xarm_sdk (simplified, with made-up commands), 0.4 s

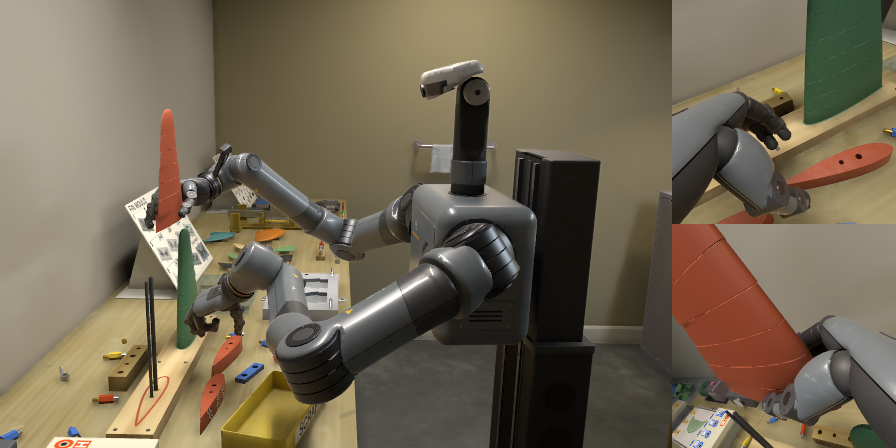R 622 -190 341, -2 92 -39, 100 4 4, 25, tips 20 27 125, 26 69 124, 6 69 123, -17 94 121. L 521 -123 109, -8 -41 -91, -98 18 0, 59, tips 17 -9 124, 27 -84 125, 6 -84 124, -13 -40 66. Base. Camera 362 1148 610, -6 -98 -21, -100 6 2
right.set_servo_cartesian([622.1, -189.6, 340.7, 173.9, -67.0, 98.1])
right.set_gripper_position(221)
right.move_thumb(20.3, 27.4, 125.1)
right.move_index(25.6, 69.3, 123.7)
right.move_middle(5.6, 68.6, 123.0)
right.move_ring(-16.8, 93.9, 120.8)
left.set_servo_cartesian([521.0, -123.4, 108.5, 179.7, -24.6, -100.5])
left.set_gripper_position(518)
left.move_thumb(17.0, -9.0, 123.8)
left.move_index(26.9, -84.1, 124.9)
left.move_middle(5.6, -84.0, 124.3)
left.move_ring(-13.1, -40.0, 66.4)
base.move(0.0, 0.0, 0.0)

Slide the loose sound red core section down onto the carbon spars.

right.set_servo_cartesian([621.7, -189.7, 341.4, 173.8, -67.0, 98.2])
right.set_gripper_position(91)
right.move_thumb(23.0, 50.1, 117.9)
right.move_index(24.7, 59.1, 121.2)
right.move_middle(5.6, 58.9, 119.5)
right.move_ring(-17.2, 94.1, 120.8)
left.set_servo_cartesian([518.0, -204.3, 96.8, 180.2, -24.4, -103.6])
left.move_thumb(17.1, -9.1, 123.8)
left.move_index(26.8, -84.3, 124.9)
left.move_middle(5.6, -84.2, 124.3)
left.move_ring(-13.3, -40.2, 66.0)
